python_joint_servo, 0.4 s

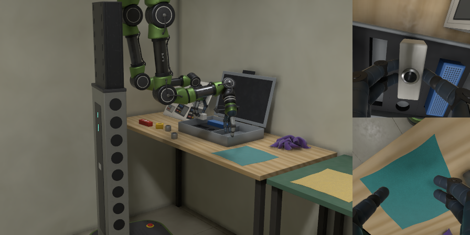R joints 4 -2 102 -40 -104 -87, 430 -313 133, 0 1 -100, 26 97 1, 66, tips 0 -42 145, 12 41 147, -12 41 147. L joints -1 2 92 -16 -57 -156, 544 242 106, 0 1 -100, 94 33 0, 28, tips 0 22 144, 12 -23 146, -12 -23 146. Torso joints 774. Base. Camera -717 -2191 712, 40 89 -23, 91 -41 0
right.servo_j([0.070, -0.044, 1.775, -0.700, -1.813, -1.522])
right.gripper.move(0.066)
right.move_thumb(0.000, -0.042, 0.145)
right.move_index(0.012, 0.041, 0.147)
right.move_middle(-0.012, 0.041, 0.147)
left.servo_j([-0.010, 0.037, 1.605, -0.274, -0.991, -2.728])
left.gripper.move(0.028)
left.move_thumb(0.000, 0.022, 0.144)
left.move_index(0.012, -0.023, 0.146)
left.move_middle(-0.012, -0.023, 0.146)
torso.move(0.774)
base.move(0.000, 0.000, 0.000)

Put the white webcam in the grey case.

right.move_thumb(0.000, -0.043, 0.145)
left.servo_j([-0.035, 0.071, 1.449, -0.230, -0.848, -2.784])
left.gripper.move(0.013)
left.move_thumb(0.000, -0.002, 0.134)
left.move_index(0.012, -0.002, 0.139)
left.move_middle(-0.012, -0.002, 0.139)
